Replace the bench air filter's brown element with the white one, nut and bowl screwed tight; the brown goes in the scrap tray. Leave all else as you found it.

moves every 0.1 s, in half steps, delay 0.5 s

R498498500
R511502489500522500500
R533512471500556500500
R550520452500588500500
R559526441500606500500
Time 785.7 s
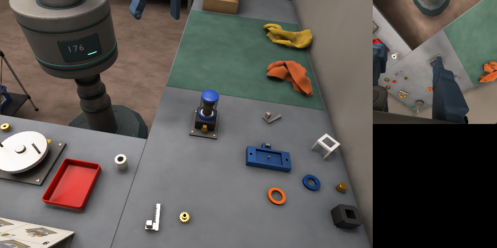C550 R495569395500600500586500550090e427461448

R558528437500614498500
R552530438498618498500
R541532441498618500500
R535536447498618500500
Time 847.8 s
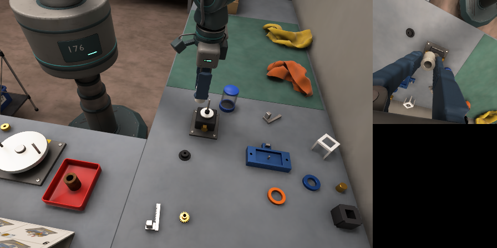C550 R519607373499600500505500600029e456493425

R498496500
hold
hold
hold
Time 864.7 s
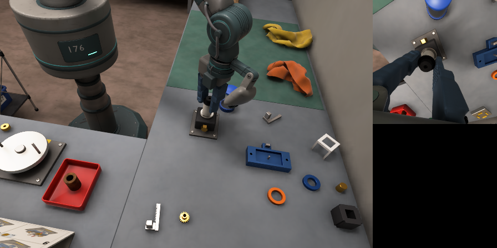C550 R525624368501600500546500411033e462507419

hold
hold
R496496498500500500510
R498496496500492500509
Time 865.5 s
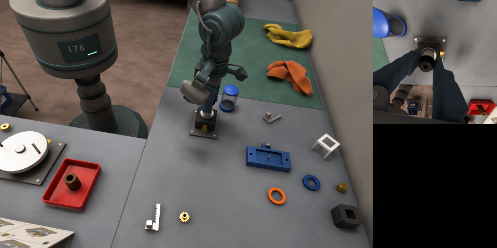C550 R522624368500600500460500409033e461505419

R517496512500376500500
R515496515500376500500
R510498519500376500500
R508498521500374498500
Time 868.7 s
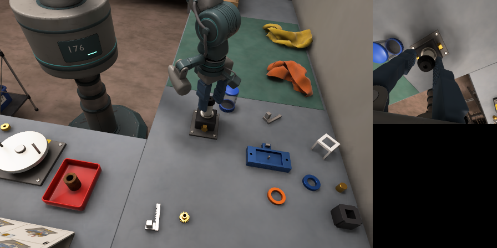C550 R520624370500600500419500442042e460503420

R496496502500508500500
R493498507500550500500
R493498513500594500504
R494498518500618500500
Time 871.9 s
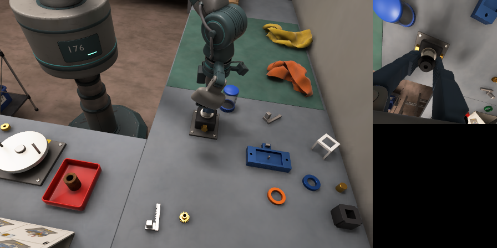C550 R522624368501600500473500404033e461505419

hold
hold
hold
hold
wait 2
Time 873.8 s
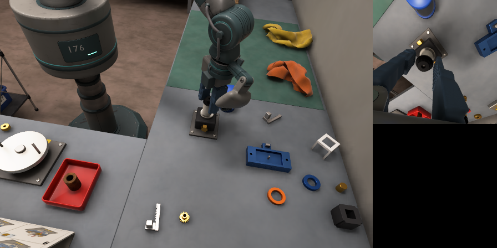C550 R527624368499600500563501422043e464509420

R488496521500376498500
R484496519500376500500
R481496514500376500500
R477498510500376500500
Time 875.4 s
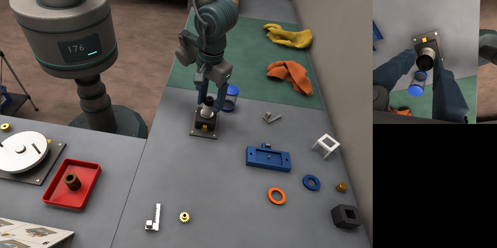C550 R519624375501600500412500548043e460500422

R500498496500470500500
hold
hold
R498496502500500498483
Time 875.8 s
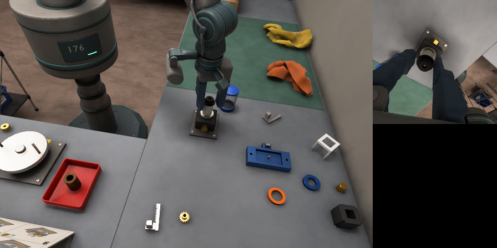C550 R519624370500600500407500463043e460503420

hold
R498496502500500500500
hold
R496496502500508500500
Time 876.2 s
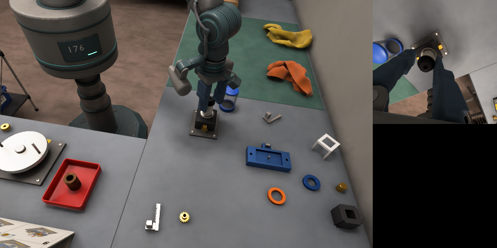C550 R520624369500600500418500442043e460503420

R495496508500548500500
R493496513500590500504
R494496518500612500500
R498496518500616500500
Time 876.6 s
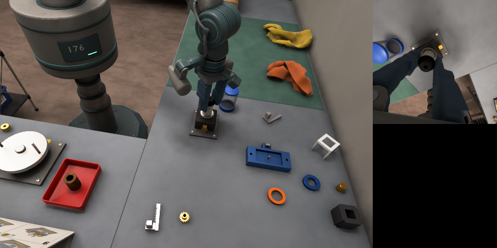C550 R520624370500600500418500442033e460503420

R502496518500618500500
R504496518500618500500
R509496517500618498500
R511496513502618498500
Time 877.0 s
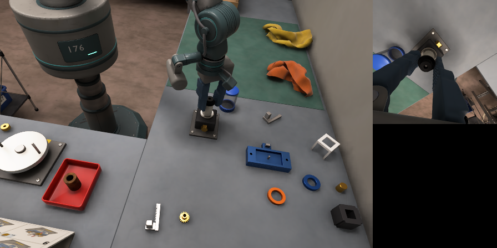C550 R519624371500600500402500481033e460502421

R513496511500618498500
R515496507500618498500
R516496503500618498500
R516496499500618498500
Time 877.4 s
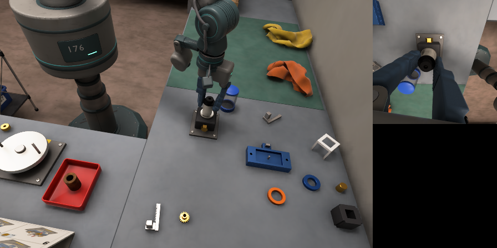C550 R520624375499600499420500560033e461501423

R516496495498618498500
R515496493498618498500
R511496489498618498500
R509496487498618498500
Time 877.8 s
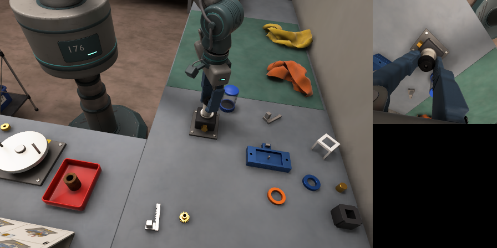C550 R523624376499600500491500600033e462503423

R505496484498618498500
R503496484498618500500
R499496484498618500500
R495496484498618500500
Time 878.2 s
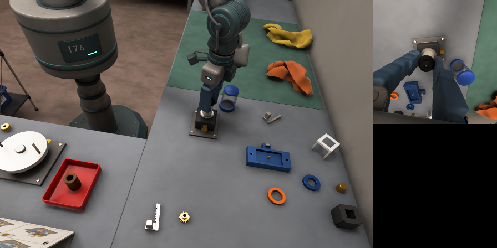C550 R526624375499600500568500573033e464505422

R491496485498618500500
R489496487498614500500
R489496491500590500500
R490496495500564500500
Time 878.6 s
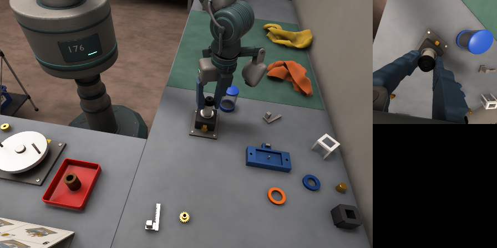C550 R528624372500600500600500498033e464507421

R492496497500542500500
R494496499500528500500
R496496500500516500500
hold
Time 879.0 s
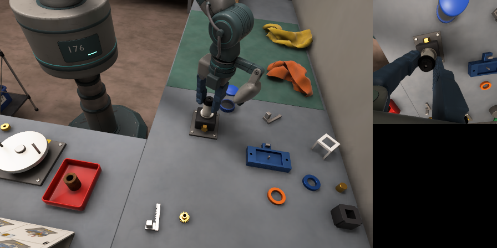C550 R526624369500600500568500427033e463508419

hold
R496496502500502500531
hold
hold
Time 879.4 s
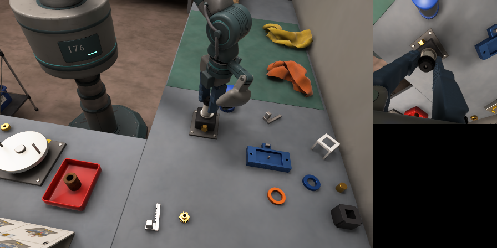C550 R526624368500600500547500411033e463507419

hold
R496496502500500500500
hold
R496494502
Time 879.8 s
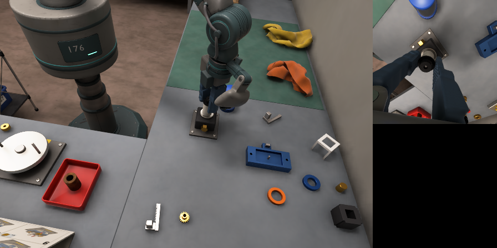C550 R526624368500600500545500411035e463507419

R498474498
R502452498500494500500
R512440505500468500500
R521446518500438500500
R531464533500408500500
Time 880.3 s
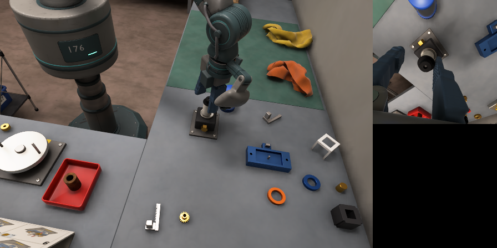C550 R526624368500600500545500411064e463507419

R538480544500392500500
R540490552500386500500
R535494553500384500500
R529496557500382500500
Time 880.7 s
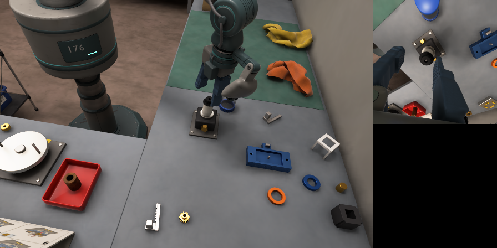C550 R528614369500600500563500422064e462504421

R525496558500384500500
R519496558500384500500
R515498556502384500500
R510500551502384500500
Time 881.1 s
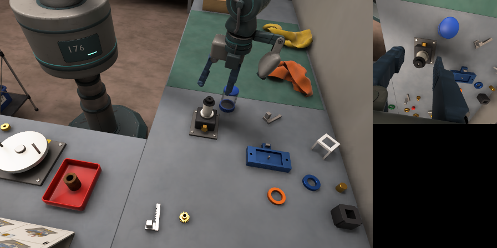C550 R537612379500600499599500490064e466504427

R506502551502384500500
R500506544500384500500
R497510538500386500500
R492516525500398500500
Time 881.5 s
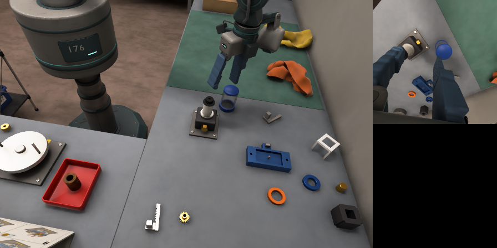C550 R542612390500600499575501567064e468502433

R489516513502416500500
R490512505502448500500
hold
hold
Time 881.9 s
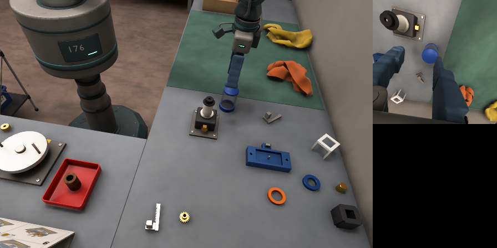C550 R543614399500600499502501600064e469500437

hold
hold
R498520502
R498548502
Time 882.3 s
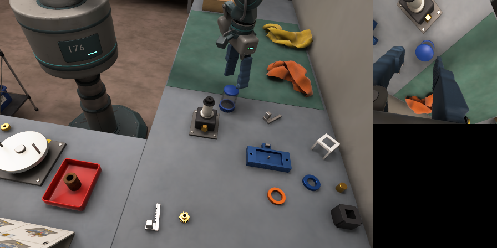C550 R542617401500600500462500593064e469501437

R496566502
R498564500
R498550496
R501532492
R501512492
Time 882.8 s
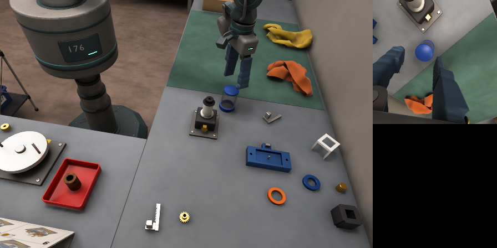C550 R542619401500600500463500593064e471503437

hold
hold
hold
R496498502498500500479
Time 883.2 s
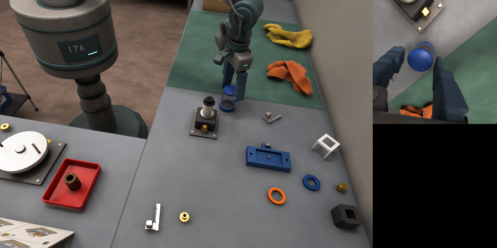C550 R542632400499600500463500593064e474510435

hold
hold
hold
hold
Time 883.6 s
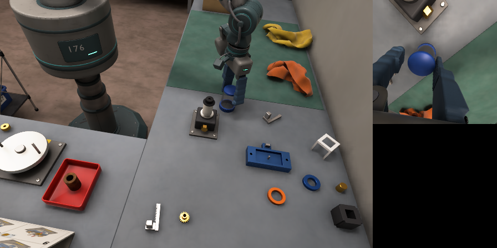C550 R542633400500600500463500593064e474511435

R498496500500500500492
hold
hold
hold
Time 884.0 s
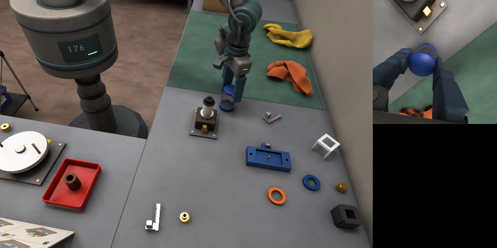C550 R542633400500600499463501593050e474510435

R498474502
R496446502500494498500
R490414497500468498500
R481398488500436500500
R472388475500408502500
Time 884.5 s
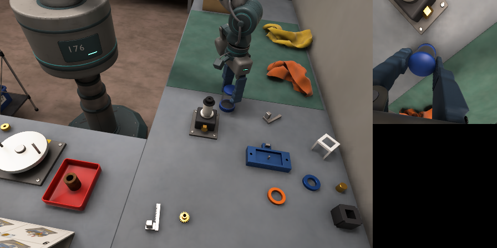C550 R542633400500600499463500593050e474511435

R465390463500394502500
R451404443500388502500
R440424426500388502500
R433456414500392502500
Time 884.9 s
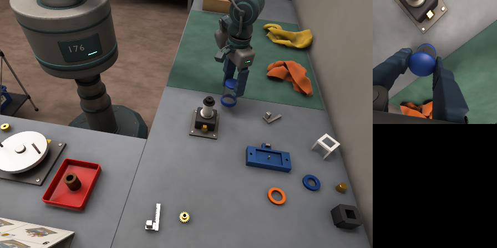C550 R541622399501600499450501586050e469501436

R436482410500400502500
R445502421500414500500
R457508436498428500500
R471514459498448500500
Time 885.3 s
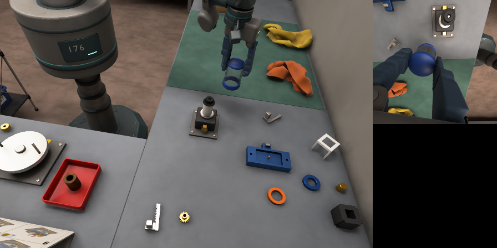C550 R533601390501600500404501529050e460490433

R484514476498464500500
R491510489498480500500
hold
hold
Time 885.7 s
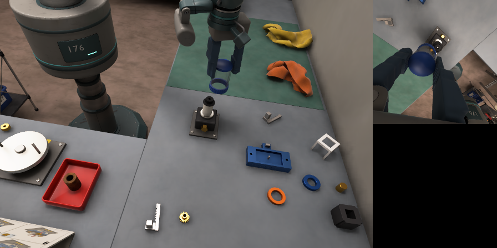C550 R521599373500600501407501464050e454490426

R498496502
hold
hold
hold
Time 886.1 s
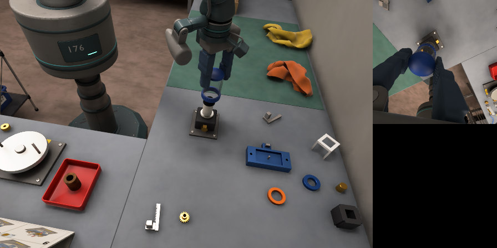C550 R518602369500600500418500443050e454491424

hold
R496498500
hold
hold
hold
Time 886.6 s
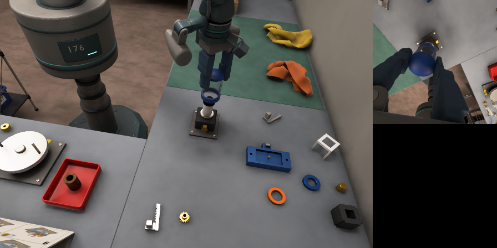C550 R518601369500600499418500443050e454491424

R496514502
R496532504
R496550504
R498554502
R496552502
R498544500
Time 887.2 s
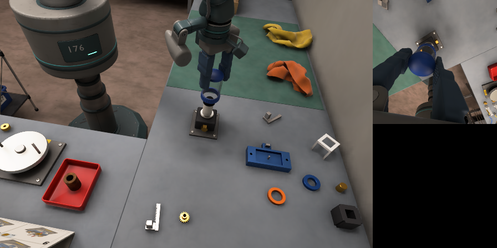C550 R518602369500600499418500443050e454492423

R498530500
R498520500
R496508502
hold
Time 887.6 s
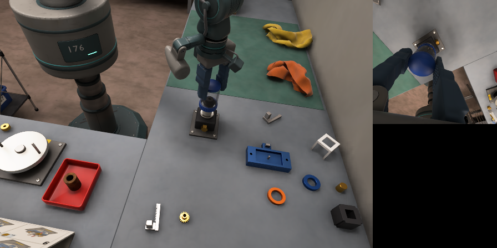C550 R518614369500600500418500443050e457497421

hold
R496496502502500500500
hold
hold
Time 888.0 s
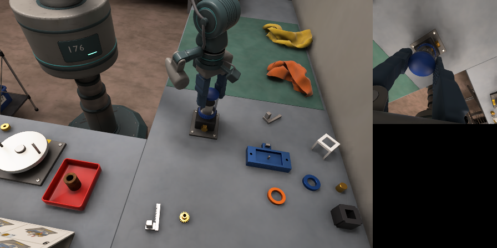C550 R518619369500600499418500443050e458500420

R498500502
R496502504500508500500
R493500511500548500500
R490498521500594500500
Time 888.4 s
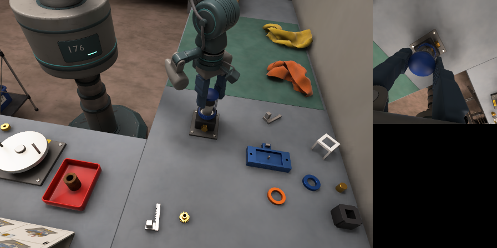C550 R518619369500600500417500444050e458500420

R494498528502620500500
R497498530502624500500
R504498528502624498500
R510498527502622498500
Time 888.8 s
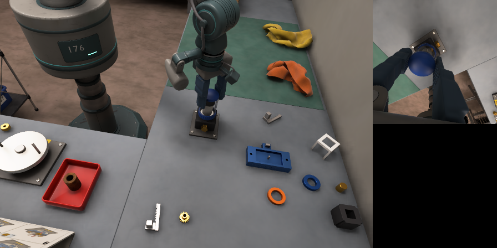C550 R518620369500600499411500454050e458499420

R514498521502622498500
R519498518502624498500
R523498512500624498500
R525498508500624496500
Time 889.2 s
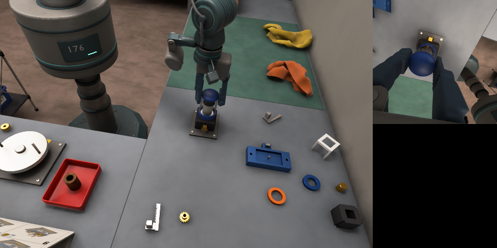C550 R518620375500600499408500538050e458497423

R526498500500624496500
R525498494500624496500
R523498488498624496500
R520498484498624498500
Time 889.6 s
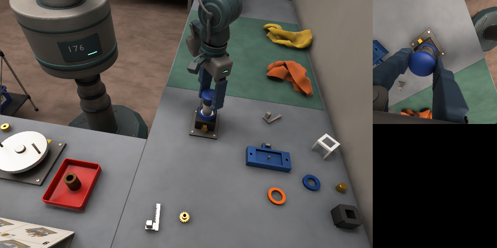C550 R522620378499600499470500595050e461498425

R514498479498624498500
R510498475498624498500
R504498472496624498500
R498498474496616500500
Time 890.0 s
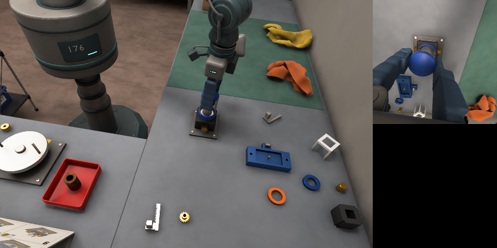C550 R527620377499600501555500584050e463502424

R496498482498574500500
R497498492498530500500
hold
hold
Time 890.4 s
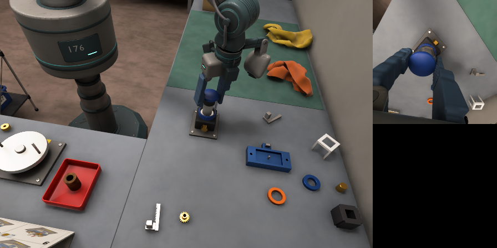C550 R530620373500600501599500511050e464506422

R500498498498498500510
R502498500498490500509
R503498510498448500500
R504498522498404500500
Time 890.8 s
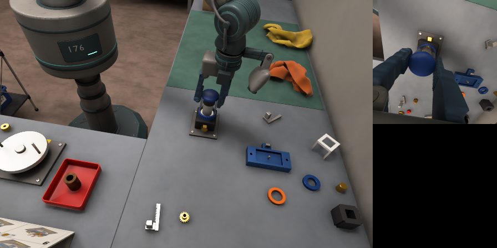C550 R530620371500600501597500477050e464507421

R495498532498380500500
R487496531498374500500
R480496526500374500500
R474496522502376500500
R471496515500376500500
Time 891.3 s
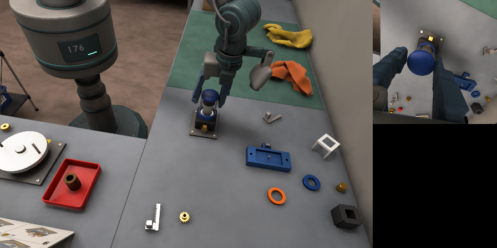C550 R530620372500600500600500510059e464507422

R467496511500376500500
R467496505500376500500
R468498497500376500500
R469498489500376502500
